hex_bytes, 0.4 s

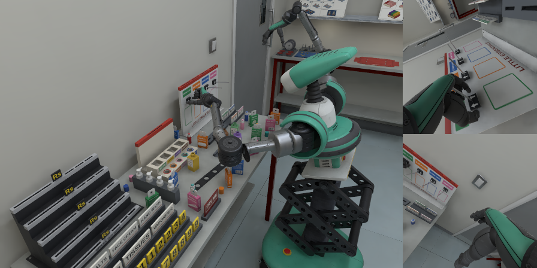R 401 438 1741, 0 100 0, -85 0 52, 96, tips 15 -12 123, 21 106 124, 4 106 125, -13 107 122, -28 104 102. L -75 652 1466, -84 29 45, -47 3 -88, 29, tips 15 -17 124, 16 -78 125, 6 -43 74, -10 -40 64, -22 -39 58. Base. Camera 1675, -2 51 86, 100 3 0

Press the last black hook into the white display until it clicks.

8008008008008008000008008008008008008008008008008008008008008008008087577B47D5962807B5980080080080080080080080080080080181A8007FA80D800800800
